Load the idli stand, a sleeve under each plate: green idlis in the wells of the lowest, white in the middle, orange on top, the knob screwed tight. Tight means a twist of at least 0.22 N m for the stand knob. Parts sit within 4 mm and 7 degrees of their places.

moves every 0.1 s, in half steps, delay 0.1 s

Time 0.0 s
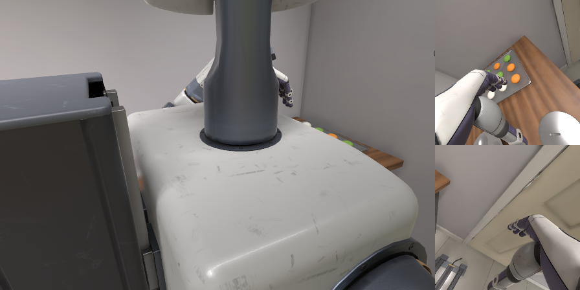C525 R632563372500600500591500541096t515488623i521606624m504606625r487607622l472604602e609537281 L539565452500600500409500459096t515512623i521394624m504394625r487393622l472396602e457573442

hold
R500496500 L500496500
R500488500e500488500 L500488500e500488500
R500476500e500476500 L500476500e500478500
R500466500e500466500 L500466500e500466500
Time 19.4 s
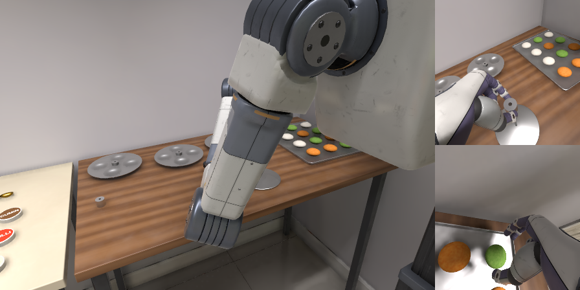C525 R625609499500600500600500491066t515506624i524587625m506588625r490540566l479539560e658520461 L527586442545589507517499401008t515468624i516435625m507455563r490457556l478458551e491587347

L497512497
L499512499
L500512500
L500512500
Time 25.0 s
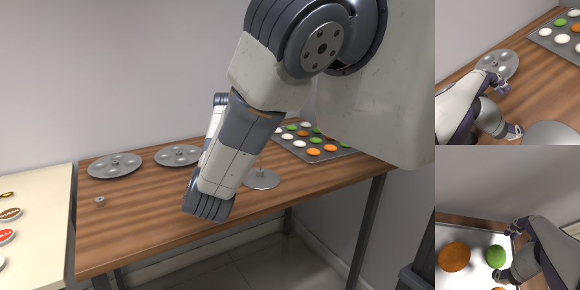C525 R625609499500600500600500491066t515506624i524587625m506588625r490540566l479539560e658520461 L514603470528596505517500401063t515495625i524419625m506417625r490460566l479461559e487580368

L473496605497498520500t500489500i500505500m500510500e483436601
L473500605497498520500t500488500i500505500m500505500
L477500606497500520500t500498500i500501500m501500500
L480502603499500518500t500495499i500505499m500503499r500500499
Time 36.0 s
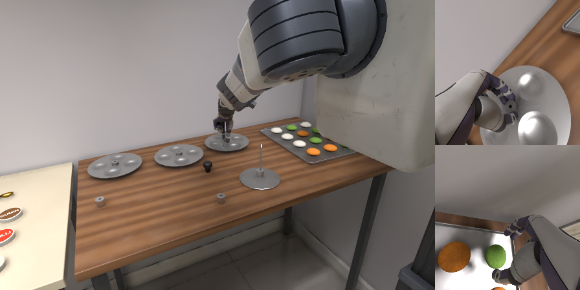C525 R625609499500600500600500491066t515506624i524587625m506588625r490540566l479539560e658521461 L503619516499600499517500402021t515471624i524436625m506435624r490459566l479461559e509541415

Lt503477491i498510496m500510496
Lt502485495i499508497m500507497r500500497l501499497
Lt502483495i498511497m500510497r500500497l501499497
hold
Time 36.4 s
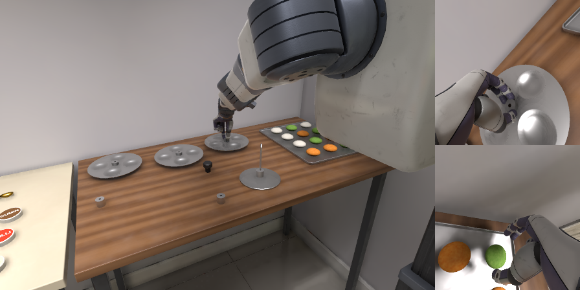C525 R625609499500600500600500491066t515506624i524587625m506588625r490540566l479539560e658521461 L502619516499600499517500402017t516468623i524436625m506436624r490459562l479460555e509541415

Lt501481494i498512497m500511497r500500497l500500498
Lt502480493l500500498
Lt502479492m499511496r500499497l500500498
L499494501t502478491r500499497l500499498
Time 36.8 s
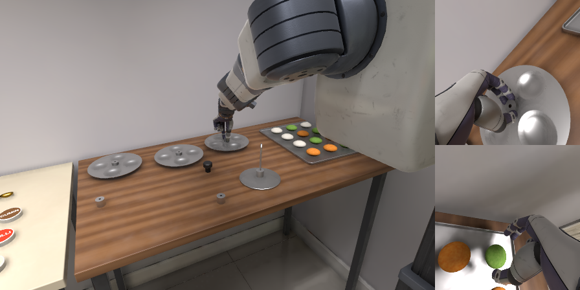C525 R625609499500600500600500491066t515506624i524587625m506588625r490540566l479539560e658521461 L502619516499600499517500402017t515469624i524437625m506437625r490459559l479460553e509541415

L499486504t502477491i498512496
L499476501501502499500m500511495r500499498
L503468491i498513495l500499499e420528470
L504464482t502475490i498514495m500513494r499499499e418516470
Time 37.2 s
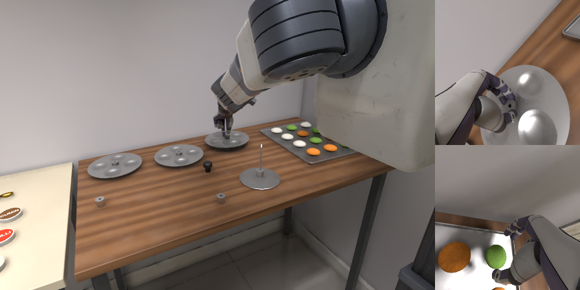C525 R626609499500600500600500491066t515506624i524587625m506588625r490540566l479539560e658521461 L503614516500600500516500401016t515468623i524437625m505437625r490458556l478459551e500544412

L511460472500502500500t502474490r499499499e423506470
L516452457500504500500t502474489i497514495e417508461
L521444445500506500500e416506457
L525436432499508499500
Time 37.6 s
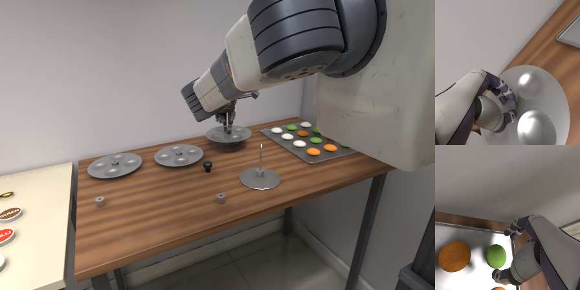C525 R626609499500600500600500491066t515506624i524587625m506588625r490540566l479539560e658521461 L506604507499600500514501401016t515468623i524438625m505437625r490457556l478458551e482546404

L527432423499508499500
L530434420499508499500e444508454
L532436419499508499500
L533442415499510499500
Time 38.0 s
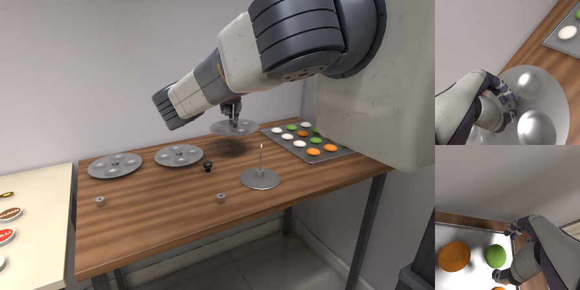C525 R625609499500600500600500491066t515506624i524587625m506588625r490540566l479539560e658521461 L511591490499600500509500400016t515468623i524437625m505437625r490457556l478458551e469547395

L533448412500510500500
L533458409500508500500
L536464406499508499500e470498465
L538474403499508499500e473500465
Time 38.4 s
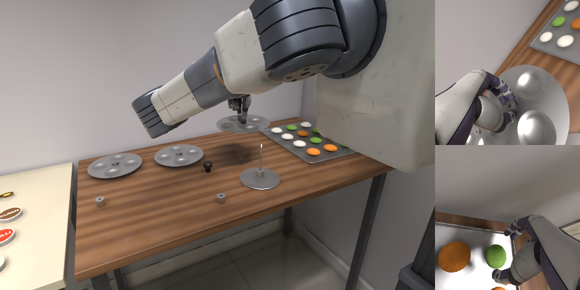C525 R625609499500600500600500491066t515506624i524587625m506588625r490540566l479539560e658521461 L518582470499600501502501400016t515468623i524437625m505437625r490457556l478458551e461547386

L538482401499508499500e476504465
L537496402497508500500
L536504403497508500500
L527522426499506499500
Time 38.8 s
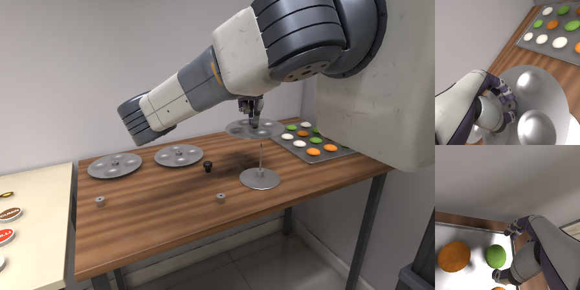C525 R625609499500600500600500491066t515506624i524587625m506588625r490540566l479539560e658521461 L526580448500600500497500400016t515468623i524437625m505437625r490457556l478458551e457550378

L518538456
L510530481500502500500
hold
hold
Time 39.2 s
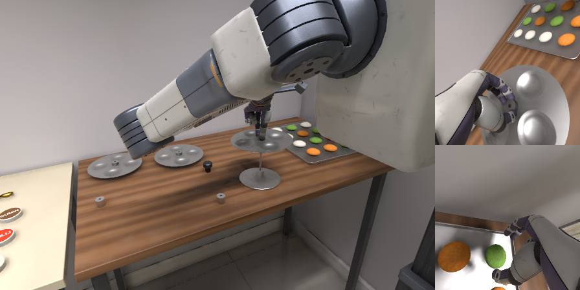C525 R625609499500600500600500491066t515506624i524587625m506588625r490540566l479539560e658521461 L528586442500600500495500400016t515468623i524437625m505437625r490457556l478458551e457553374

hold
L500498500
L500502497500500503500
L501506496501498504500
L504508496501498504500
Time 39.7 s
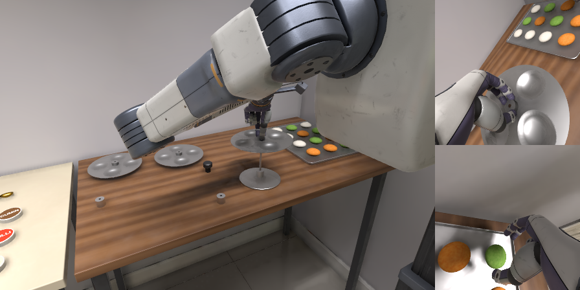C525 R625609499500600500600500491066t515506624i524587625m506588625r490540566l479539560e658521461 L528586442499600500495500400016t515468623i524437625m505437625r490457556l478458551e457554374

L503510497
L501510499
L500512500
L500510500
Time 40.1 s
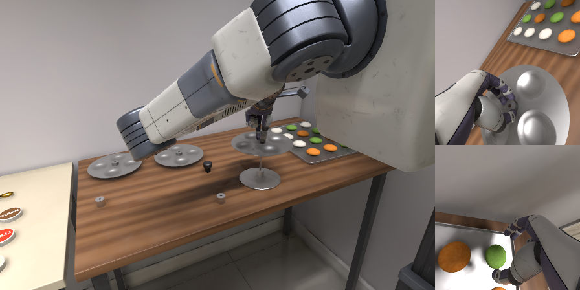C525 R625609499500600500600500491066t515506624i524587625m506588625r490540566l479539560e658521461 L528588441497600501496501400016t515468623i524437625m505437625r490457556l478458551e458555374

hold
hold
hold
L500520500
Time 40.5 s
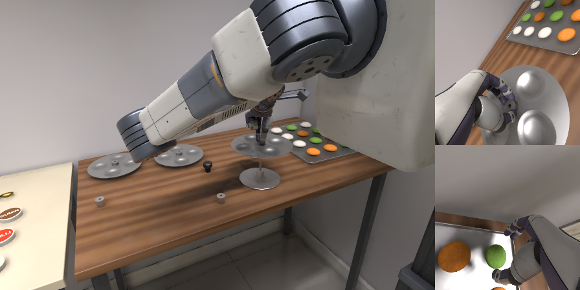C525 R625609499500600500600500491066t515506624i524587625m506588625r490540566l479539560e658521461 L528590441497600501496501400016t515468623i524437625m505437625r490457556l478458551e458555374

L500544500
L499558499e503516483
L499564499e505516483
L500564500e508520483
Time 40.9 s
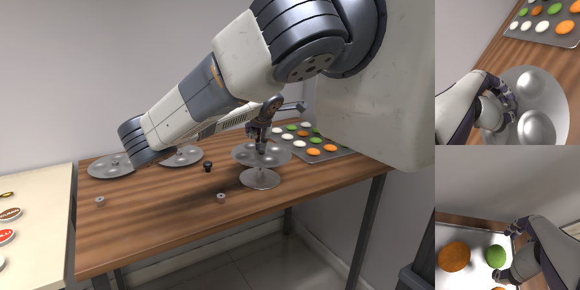C525 R625609499500600500600500491066t515506624i524587625m506588625r490540566l479539560e658521461 L528601441497600501496501400016t515468623i524437625m505437625r490457556l478458551e459559370

L501562499e510520484
L500548500t502475490m500514494
L500534500
L500516500
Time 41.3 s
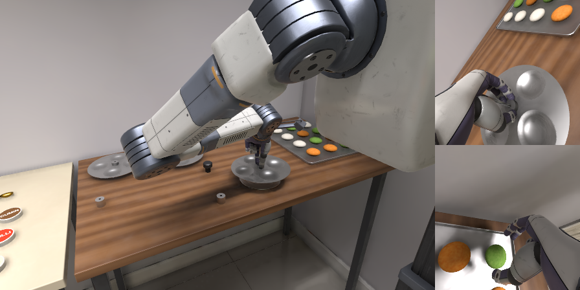C525 R625609499500600500600500491066t515506624i524587625m506588625r490540566l479539560e658521461 L528612441497600501496501400016t514468623i524438625m505437625r490457556l478458551e460562368

hold
hold
Lt501481493i498511496m501511495
Lt500493498i499504499m500504499
Lt500501500i500499500m500499500
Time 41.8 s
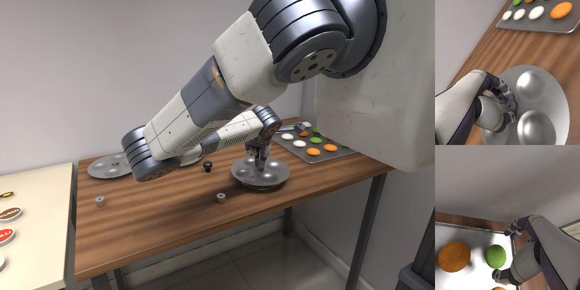C525 R625609499500600500600500491066t515506624i524587625m506588625r490540566l479539560e658521461 L528613441497600501496501400016t514468623i524437625m505436625r490457556l478458551e460563367

L500498500t500503500i500497500m499497500
Lt500504500i500495500m500495500
Lt501508500i500492500m501492500r500502504l500501504
Li500494500m501495500r500501504l500501503
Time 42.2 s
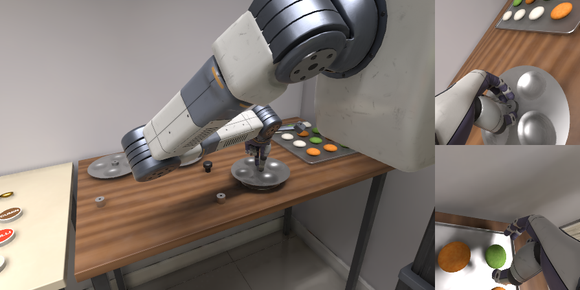C525 R625609499500600500600500491066t515506624i524587625m506588625r490540566l479539560e658521461 L528613441497600501496501400027t514473624i524432625m505431625r490458556l478459551e460563367

Lt501503501i500498500m501499500r500502507l501502506
L489488500t500503501i500498500m501499500l500501503
L472470500500500497500r500500504
L443464501500500492500t500502500m500498500r500500502l500500502
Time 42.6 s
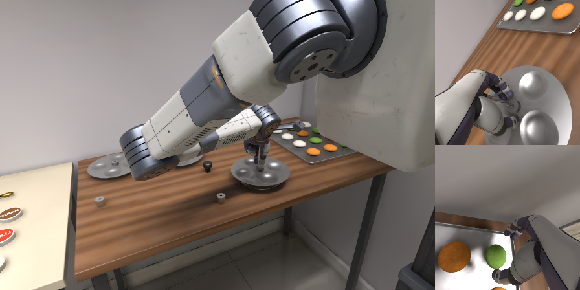C525 R626609499500600500600500491066t515506624i524587625m506588625r490540566l479539560e658521461 L526610441498600501496501400035t515478625i524428625m506428625r490460563l478460556e458561366

L415470498498500484500m500499500r500500502
L395480498498500479500r500500502
L392486498500500477500r500500502l501500502e444436431
L391488500500500475500
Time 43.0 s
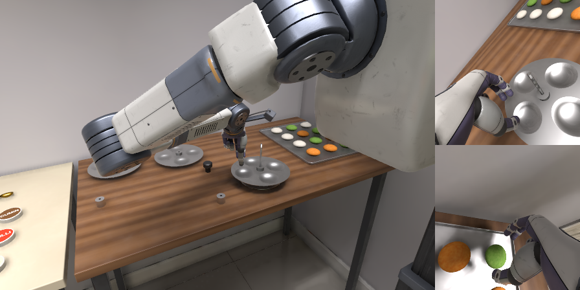C525 R625609499500600500600500491066t515506624i524587625m506588625r490540566l479539560e658521461 L506605441512599500496500400037t515479624i524427625m506427625r490459565l478461558e445549353

L394490500500502475500
L394492500500500475500
L391492500498500473500
L392492498498500476500
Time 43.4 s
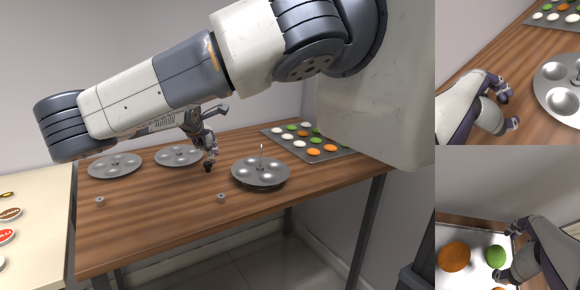C525 R626609499500600500600500491066t515506624i524587625m506588625r490540566l479539560e658521461 L483603442530595499495500400037t515479624i524427625m506427625r490459566l479461559e439538343

L391492500500500477500
L404494498500500480500
L424494498498500484500
L453496499498500490500
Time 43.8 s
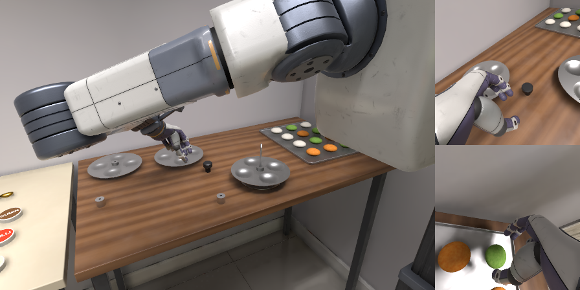C525 R625609499500600500600500491066t515506624i524587625m506588625r490540566l479539560e658521461 L463601442544590498496500400037t515479624i524427625m506427625r490459566l479461559e438536340

L483498500
hold
hold
L500500500
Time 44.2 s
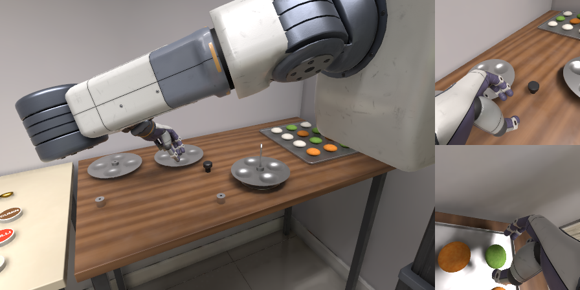C525 R626609499500600500600500491066t515506624i524587625m506588625r490540566l479539560e658521461 L460600442545589498496500400037t515479624i524427625m506427625r490459566l479461559e438536340

Lt500501500i499498501m500501500
Lt500509501i498489502m499510494
Lt500521501i496478501m499522478
Lt500528499i493474498m500527459
Lt500525498i494478497m500517460
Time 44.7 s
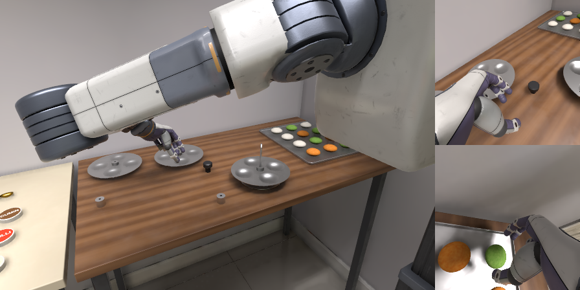C525 R625609499500600500600500491066t515506624i524587625m506588625r490540566l479539560e658521461 L460601442545589498496500400050t515492626i521411627m506444611r490459566l479461559e438536340

Li498487497m501506472
Li498495499m501501489
Lm500501495
Li498500500m500501498
